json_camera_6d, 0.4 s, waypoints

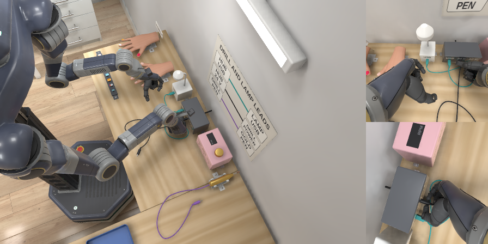R 2 -12 1372, 17 -39 90, 26 90 34, 7, tips 16 31 107, 18 61 109, 7 45 62, -10 43 56, -22 42 51. L -131 -126 1325, 8 81 58, -62 50 -60, 42, tips 15 -4 124, 16 -79 111, 7 -43 74, -10 -40 66, -21 -39 60. Base. Camera 2069, 6 -41 -91
{"right": {"position": [0.002, -0.012, 1.372], "rotation": [0.952, -0.175, -0.253, 0.257, 0.903, 0.343], "gripper": 0.007, "thumb": [0.016, 0.031, 0.107], "index": [0.018, 0.061, 0.109], "middle": [0.007, 0.045, 0.062], "ring": [-0.010, 0.043, 0.056], "little": [-0.022, 0.042, 0.051]}, "left": {"position": [-0.131, -0.126, 1.325], "rotation": [0.777, 0.311, -0.547, -0.624, 0.496, -0.604], "gripper": 0.042, "thumb": [0.015, -0.004, 0.124], "index": [0.016, -0.079, 0.111], "middle": [0.007, -0.043, 0.074], "ring": [-0.010, -0.040, 0.066], "little": [-0.021, -0.039, 0.060]}, "base": [0.000, 0.000, 0.000]}

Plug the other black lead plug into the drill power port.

{"right": {"position": [0.000, 0.006, 1.343], "rotation": [0.952, -0.174, -0.253, 0.257, 0.903, 0.343], "gripper": 0.012, "thumb": [0.018, 0.028, 0.106], "index": [0.017, 0.066, 0.108], "middle": [0.007, 0.044, 0.073], "ring": [-0.010, 0.041, 0.063], "little": [-0.021, 0.039, 0.057]}, "left": {"position": [-0.144, -0.077, 1.312], "rotation": [0.573, 0.443, -0.690, -0.820, 0.320, -0.475], "gripper": 0.020, "thumb": [0.017, -0.021, 0.107], "index": [0.017, -0.068, 0.108], "middle": [0.007, -0.043, 0.074], "ring": [-0.010, -0.040, 0.066], "little": [-0.021, -0.039, 0.059]}, "base": [0.000, 0.000, 0.000]}
